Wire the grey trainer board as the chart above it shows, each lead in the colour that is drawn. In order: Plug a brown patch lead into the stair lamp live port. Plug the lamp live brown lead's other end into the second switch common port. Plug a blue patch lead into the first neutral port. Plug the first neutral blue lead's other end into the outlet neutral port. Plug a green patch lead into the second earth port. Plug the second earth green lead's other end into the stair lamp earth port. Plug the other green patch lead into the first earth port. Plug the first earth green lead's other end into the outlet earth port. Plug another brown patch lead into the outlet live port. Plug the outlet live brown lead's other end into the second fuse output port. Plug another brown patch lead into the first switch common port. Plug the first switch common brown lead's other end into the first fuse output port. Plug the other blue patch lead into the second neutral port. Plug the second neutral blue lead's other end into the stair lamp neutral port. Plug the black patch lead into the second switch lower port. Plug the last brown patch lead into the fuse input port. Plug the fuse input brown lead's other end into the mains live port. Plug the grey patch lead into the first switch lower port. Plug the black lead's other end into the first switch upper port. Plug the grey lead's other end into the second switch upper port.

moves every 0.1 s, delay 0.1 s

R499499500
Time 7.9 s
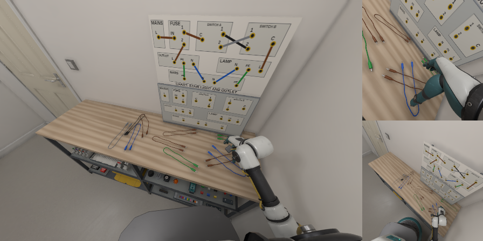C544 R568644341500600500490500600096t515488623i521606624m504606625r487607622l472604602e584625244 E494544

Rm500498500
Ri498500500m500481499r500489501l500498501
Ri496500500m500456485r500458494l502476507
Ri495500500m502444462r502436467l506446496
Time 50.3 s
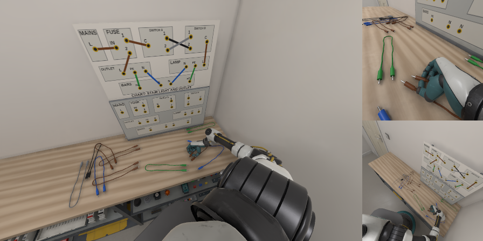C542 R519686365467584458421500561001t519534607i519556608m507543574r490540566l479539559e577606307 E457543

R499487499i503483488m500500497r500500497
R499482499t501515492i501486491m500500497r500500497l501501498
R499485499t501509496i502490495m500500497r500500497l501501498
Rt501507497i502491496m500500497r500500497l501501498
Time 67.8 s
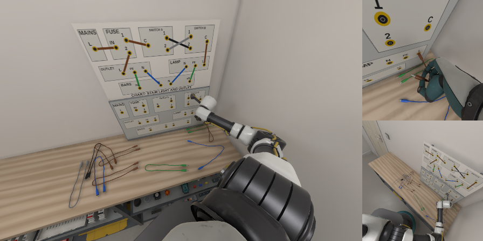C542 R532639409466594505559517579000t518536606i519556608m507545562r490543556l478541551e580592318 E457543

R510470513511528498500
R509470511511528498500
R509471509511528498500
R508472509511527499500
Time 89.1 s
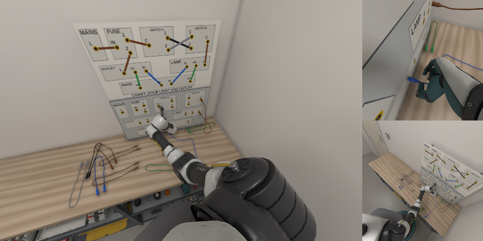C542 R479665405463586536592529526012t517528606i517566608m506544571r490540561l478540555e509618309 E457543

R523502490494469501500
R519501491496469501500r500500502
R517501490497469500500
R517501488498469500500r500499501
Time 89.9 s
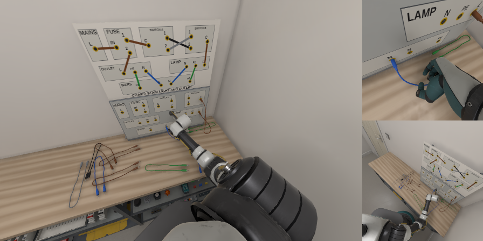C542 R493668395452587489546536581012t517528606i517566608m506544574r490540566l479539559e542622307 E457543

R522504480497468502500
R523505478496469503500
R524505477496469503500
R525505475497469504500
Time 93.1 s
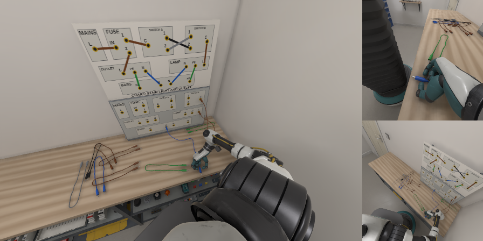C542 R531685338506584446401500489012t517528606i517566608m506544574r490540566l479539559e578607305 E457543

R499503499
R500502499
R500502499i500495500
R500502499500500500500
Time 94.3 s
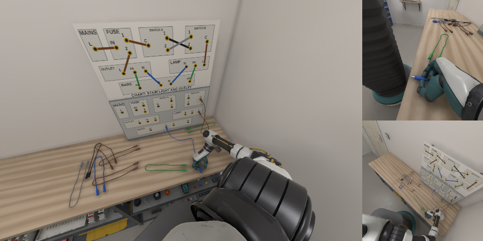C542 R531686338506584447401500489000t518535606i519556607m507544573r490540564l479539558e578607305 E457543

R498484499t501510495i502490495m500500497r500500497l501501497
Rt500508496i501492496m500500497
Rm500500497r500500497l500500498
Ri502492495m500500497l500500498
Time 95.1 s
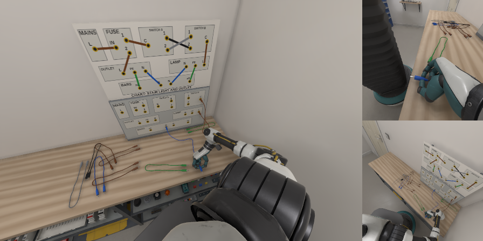C542 R531681338506584446401500489000t517535606i520556608m507544565r490541558l479540553e581603306 E457543

Rm500501498r499501499
hold
hold
R496492502500503496500r500501499l500501500
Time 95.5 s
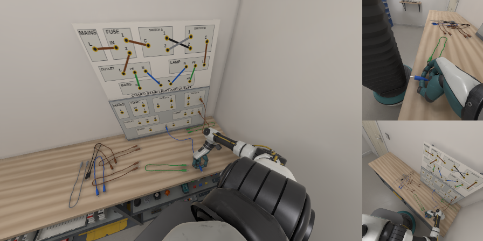C542 R531681338506584446401500489000t517535606i520556608m507545563r490542557l478541551e580604306 E457543

R492487505500508492500
R484486512500515488500
R478491518499521487500
R473493523499524487500
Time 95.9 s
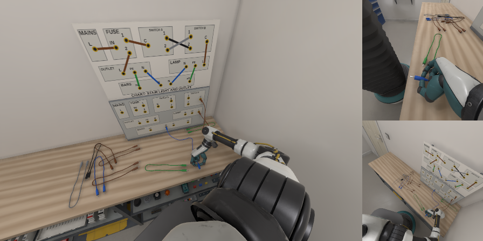C542 R527678341508583445401511502000t517535606i520556608m507545563r490542556l478542551e582601307 E457543

R470493526500527487500
R469493527501528488500
R469492526501529490500t502510495i501491495r500501500
R469492525501529491500t502512494i501490494
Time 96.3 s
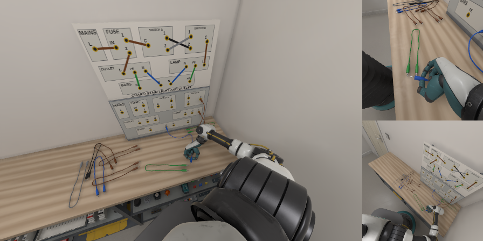C542 R516676351502582443410526535000t517535606i520556608m507545563r490542556l478542551e579604307 E457543

R469491524501528492500t502514492i501488493
R470492523502528492500t502512494i501490494
R470491522503529492500t502511494r500500499l500500499
R472492520504529492500t502509495i500491495
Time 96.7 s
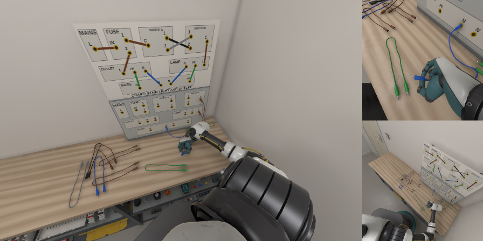C542 R505673361490583446432534565000t518536606i519556608m507545563r490543556l478542551e572610306 E457543

R474491519504529493500
R476490520505529494500t502511494i502490494
R477490520506529495500t502513492i503488493
R478489520506530496500t502515491i503487492
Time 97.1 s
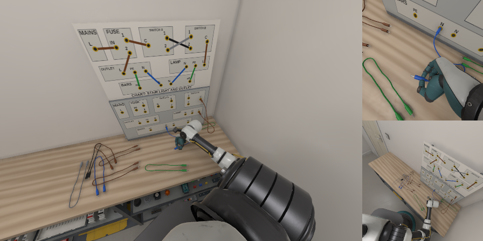C542 R495670369479587456464535587000t518536606i519556608m507545563r490543555l478542550e563618303 E457543

R478489519506530496500t502517490i503485490
R478488517507530497500t502516491i503486491
R477489516507529497500t502516490i503485490
R478488514507529498500t502518489i503483489
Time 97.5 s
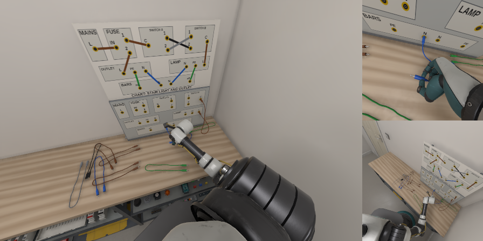C542 R486666377468591474501528596000t518536606i519556608m507545563r490543555l478542550e548625299 E457543

R478488513506529498500
R480488512505529498500i503483488
R481489512505530498500t502516490i503485490
R483489511505530498500t502518488i503483488
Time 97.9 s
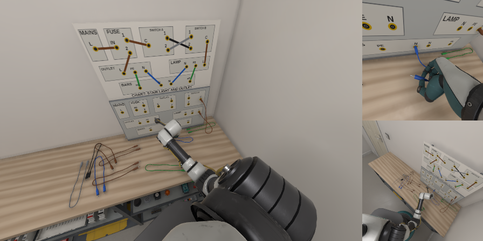C542 R479662383464593493538521590000t518536606i519556608m507545563r490543555l478542550e530629296 E457543

R483489510505529499500
R484488510506529499500t502516490i503485490
R483487510506529499500t501512493i502488493m500500499
R483486510507530498500t501508496i501492495
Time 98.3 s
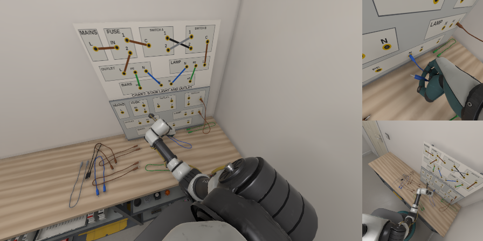C542 R473659388467593513570515570000t518536606i519556608m507545563r490543555l478542550e514627296 E457543

R481484510508529498500
R479481509511527498500
R476478510512525497500
R478480513511520497500
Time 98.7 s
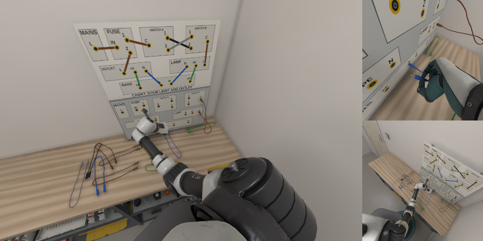C542 R466653393478591534591507542000t518536606i519556608m507545562r490543555l478542550e499620299 E457543

R482485516509515498500
R488492516506509498500
R493495513503505499500
R498497507
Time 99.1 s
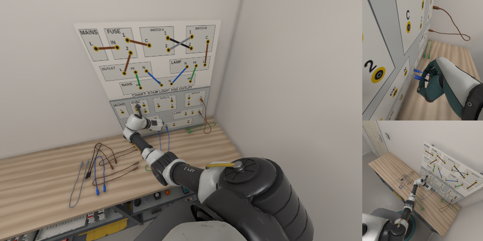C542 R460648400488588547597500525000t518536606i519556608m507545562r490543555l478542550e488610305 E457543

hold
hold
hold
hold
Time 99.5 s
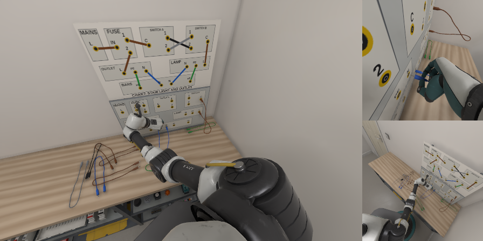C542 R460648401489588547597500524000t518536606i519556608m507545562r490543555l478542550e487607307 E457543

hold
hold
R500498498
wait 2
R500497498
hold
R500497500499500500500
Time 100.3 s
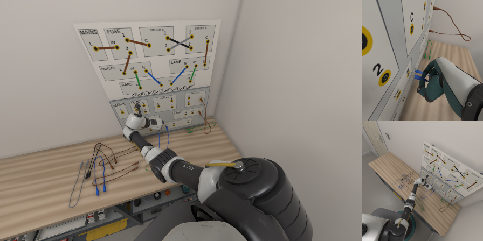C542 R460648401489588547597500524000t518536606i519556608m507545562r490543555l478542550e487608307 E457543

R500498501
R499498503
R499498503
R499497504
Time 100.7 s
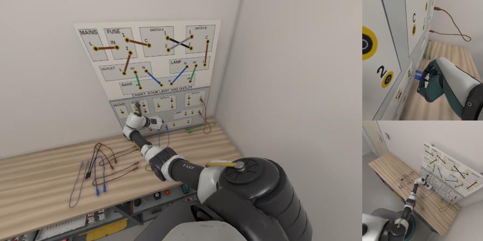C542 R459648402489588546597500524000t518536606i519556608m507545562r490543555l478542550e486607308 E457543

R499495503
R498495502
R498496502
R499497502
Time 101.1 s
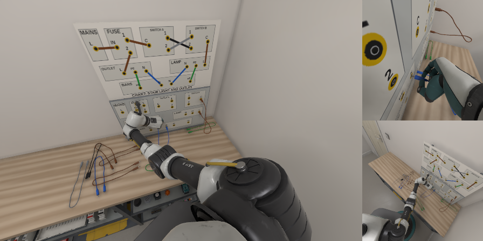C542 R459647403489588546597500524000t518536606i518556608m507545562r490543555l478542550e486605309 E457543

Rt501510495i502490494m500500501l501500501
Rt502512493i503488492
Rt502514492i503486491
Rt502515491i503485490
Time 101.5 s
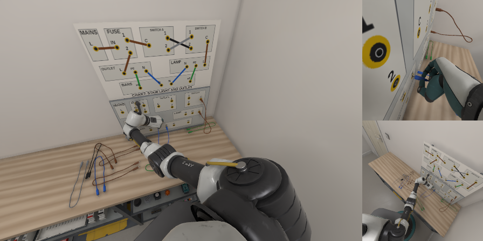C542 R459647404489588546597500524000t518536606i518556608m507545563r490543556l478542551e485604310 E457543

Rt503517489i504483488
Rt503518489
hold
hold
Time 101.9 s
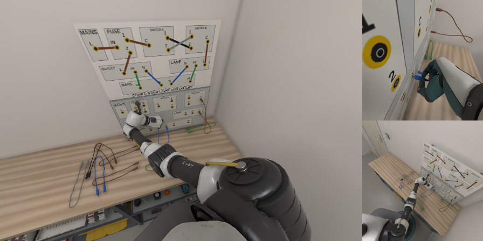C542 R459647404489588546597500524000t518536606i519556608m507545563r490543556l478542551e485604310 E457543

Rt502513492i503486491m500500499
Rt501510494i502489493l500500499
Rt502511494i503488493
R499498500t501510494i502489493
R498498502
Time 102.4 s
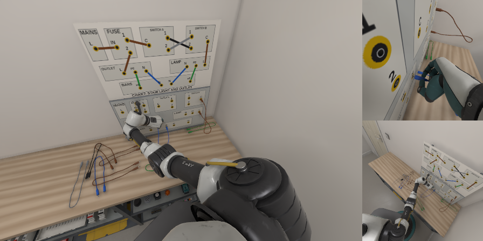C542 R459647404489588546597500524000t518536606i518556608m507545562r490543555l478542550e485604310 E457543

R497498503t502512493i503488492m500500501l500500501
R497498503t502514492i503486491
R496498504t503516491i504484489
R496497505t503518489i504482487
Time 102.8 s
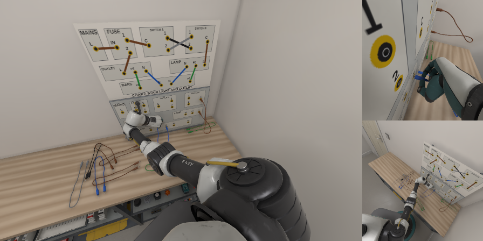C542 R458647405489588546597500524000t517536606i518556608m507545563r490543555l478542551e484602312 E457543

R496497505t504520487i505480485
R497497505t504522485i506478482
R497497505
R497497505
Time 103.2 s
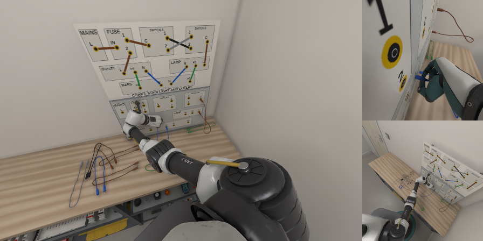C542 R457648406489588546597500523000t517537605i518557608m507545563r490543555l478542551e483600313 E457543

R497497505501499500500t504522486
hold
hold
R498498502500500500500t503517490i504482488
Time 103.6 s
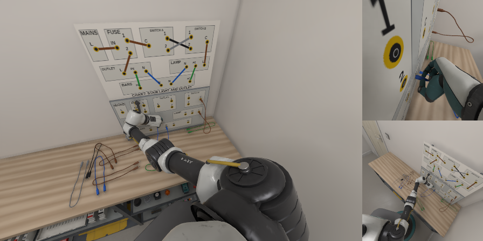C542 R457648407489588546597500524000t517537605i518557608m507545563r490543555l478542551e483599314 E457543

R500498498t501506497i501493496
Rt500499500i500501500
R500497497t500496501i500503500
R501493494t500495501i499505500
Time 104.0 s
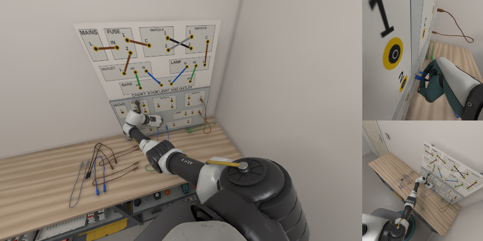C542 R458647406489588546597500523000t517536605i518558608m507545563r490543555l478542551e484601312 E457543

R504489489500499499500t500491501i499509499m500499505r500498504l501498504
R511485483498497499500t500495500i499507499m500499506r500499503l500499503
R521485480495493498500i499504500m500500506r500498507l501498506
R536494486492486495500m500500506r500499504l500500503
